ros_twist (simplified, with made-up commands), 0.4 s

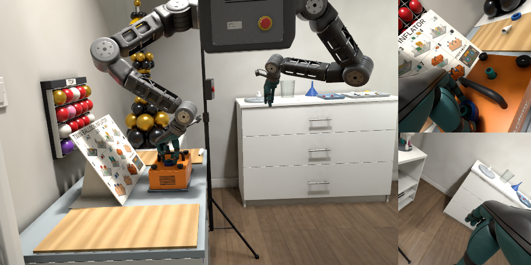R 370 -139 254, 0 0 -100, 100 -1 0, 96, tips 15 -12 123, 21 106 124, 4 106 125, -13 107 122. L -67 314 105, -2 1 -100, -48 -88 0, 24, tips 14 -19 124, 15 -72 125, 6 -45 62, -11 -43 56. Base. Camera -1239 100 476, 97 7 -22, 6 -100 -6

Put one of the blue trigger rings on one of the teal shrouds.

right_twist: {linear: {x: 0.000, y: 0.000, z: 0.000}, angular: {x: 0.00, y: 0.00, z: 0.00}}
right_gripper: {position: 0.096}
right_thumb: {thumb_x: 0.000, thumb_y: 0.000, thumb_z: 0.000}
right_index: {index_x: 0.000, index_y: 0.000, index_z: 0.000}
right_middle: {middle_x: 0.000, middle_y: 0.000, middle_z: 0.000}
right_ring: {ring_x: 0.000, ring_y: 0.000, ring_z: 0.000}
left_twist: {linear: {x: 0.000, y: 0.000, z: 0.000}, angular: {x: 0.00, y: 0.00, z: 0.00}}
left_gripper: {position: 0.032}
left_thumb: {thumb_x: -0.003, thumb_y: 0.043, thumb_z: 0.005}
left_index: {index_x: -0.005, index_y: -0.045, index_z: 0.007}
left_middle: {middle_x: 0.000, middle_y: 0.000, middle_z: 0.000}
left_ring: {ring_x: 0.000, ring_y: 0.000, ring_z: 0.000}
cmd_vel: {linear: {x: 0.000, y: 0.000}, angular: {z: 0.000}}
